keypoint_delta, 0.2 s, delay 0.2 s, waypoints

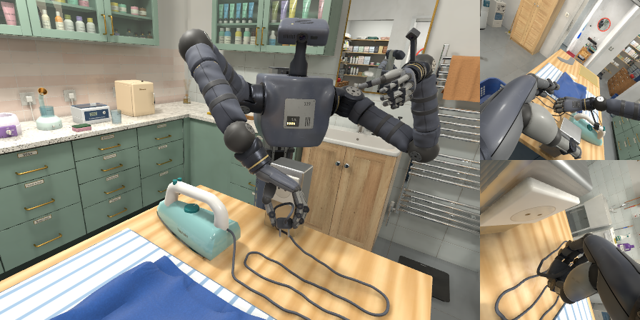R 121 359 554, 4 93 -37, 100 -4 -1, 29, tips 18 29 123, 22 73 125, 5 72 125, -13 71 121, -27 69 109. L 355 65 747, -93 37 -5, -6 -3 100, 96, tips 15 12 123, 21 -106 124, 4 -106 125, -13 -107 122, -28 -104 102. Camera 468, 2 36 93, 100 -6 0

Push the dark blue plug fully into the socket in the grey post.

R508443482519515562489513550t503552466i498463485m500482493r501490497l500500500 L500500500
